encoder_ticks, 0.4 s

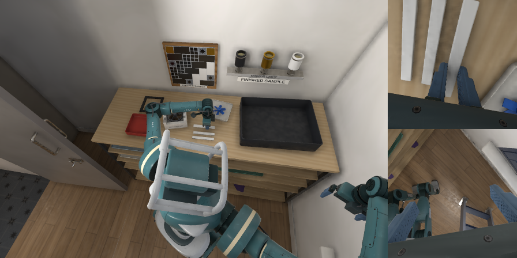R joints -2 117 18 98 119 -100 16, 362 -441 283, 0 0 -100, 0 -100 0, 110. L joints 76 56 -79 104 -98 92 -9, 453 267 37, 0 1 -100, 84 55 0, 17. Torso joints 368. Base. Camera -67 -175 1055, 37 41 -84, 66 -75 -7
2024,3376,2257,3162,3404,905,2226,110,2917,2680,1146,3232,936,3092,1944,17,368,0,0,2048

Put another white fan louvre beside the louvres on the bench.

2022,3377,2257,3162,3404,906,2226,110,2885,2680,1134,3228,909,3053,1940,0,368,0,0,2048
